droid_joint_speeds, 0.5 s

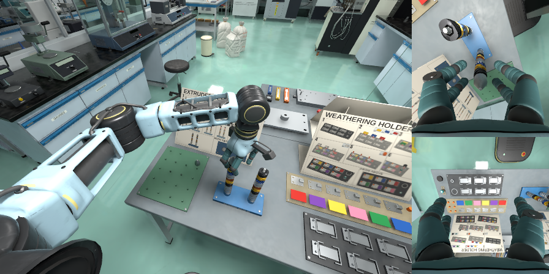R joints 17 112 2 107 -63 101 107, 359 -427 432, 0 0 -100, 0 100 0, 112, tips 19 -66 131, 19 66 131, -19 66 131, -19 -66 131. L joints 77 20 -76 94 78 -100 42, 458 29 245, 0 0 -100, -87 49 0, 45, tips 19 31 131, 19 -31 131, -19 -31 132, -19 31 131. Torso joints 772. Base. Head 19 46. Camera 130 24 685, 66 23 -72, 32 -95 0

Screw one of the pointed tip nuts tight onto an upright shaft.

[0.00, 0.00, -0.01, 0.00, 0.00, 0.00, 0.00, 0.00, 0.000, 0.000, 0.000, 0.000, 0.000, 0.000, 0.000, 0.000, 0.000, 0.000, 0.000, 0.000, -0.09, -0.07, 0.14, -0.16, -0.14, -0.08, 2.06, 0.60, 0.000, 0.000, 0.000, 0.000, 0.000, 0.000, 0.000, 0.000, 0.000, 0.000, 0.000, 0.000, 0.001, 0.000, 0.000, 0.000, 0.00, 0.00]
